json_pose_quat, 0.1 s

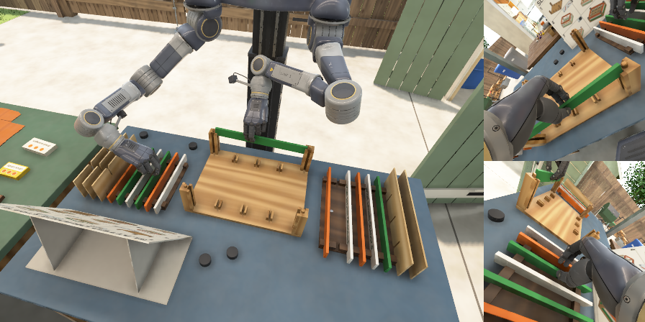R 518 -277 63, 0 16 -99, 0 99 16, 13, tips 15 33 125, 23 61 126, 6 61 125, -10 40 66, -21 39 60. L 327 26 121, 7 6 -100, -100 2 -7, 3, tips 14 -38 124, 24 -56 125, 5 -55 125, -10 -43 56, -22 -42 51. Base. Camera 1024 159 749, -67 -16 -73, -24 97 1
{"right": {"position": [0.518, -0.277, 0.063], "rotation": [0.000, -0.001, 0.997, 0.081], "gripper": 0.013, "thumb": [0.015, 0.033, 0.125], "index": [0.023, 0.061, 0.126], "middle": [0.006, 0.061, 0.125], "ring": [-0.010, 0.040, 0.066], "little": [-0.021, 0.039, 0.060]}, "left": {"position": [0.327, 0.026, 0.121], "rotation": [0.044, -0.699, 0.714, -0.002], "gripper": 0.003, "thumb": [0.014, -0.038, 0.124], "index": [0.024, -0.056, 0.125], "middle": [0.005, -0.055, 0.125], "ring": [-0.010, -0.043, 0.056], "little": [-0.022, -0.042, 0.051]}, "base": [0.000, 0.000, 0.000]}

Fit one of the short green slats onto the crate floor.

{"right": {"position": [0.517, -0.277, 0.050], "rotation": [0.000, -0.001, 0.997, 0.080], "gripper": 0.014}, "left": {"position": [0.327, 0.026, 0.092], "rotation": [0.048, -0.699, 0.714, 0.000], "gripper": 0.000, "thumb": [0.014, -0.057, 0.117], "index": [0.022, -0.047, 0.121], "middle": [0.005, -0.044, 0.119], "ring": [-0.011, -0.043, 0.056]}}
